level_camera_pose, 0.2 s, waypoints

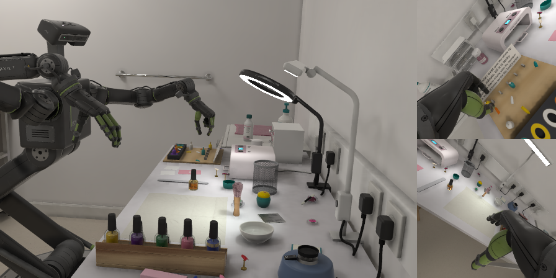R -296 252 1115, 0 100 0, 100 0 -9, 96, tips 15 -12 123, 21 106 124, 4 106 125, -13 107 122, -28 104 102. L -7 362 1833, -1 100 1, -92 -1 39, 13, tips 15 -27 125, 15 -67 126, 6 -43 74, -10 -40 66, -21 -40 59. Base. Camera 455, 1 21 98, 100 -3 0
R426563529500600500600500491096t500500500i500500500m500500500r500500500l500500500 L498590708499600501408499539013t500500500i500500500m500500500r500500500l500500500 B500500500

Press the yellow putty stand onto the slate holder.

L504592715500600502409499542013
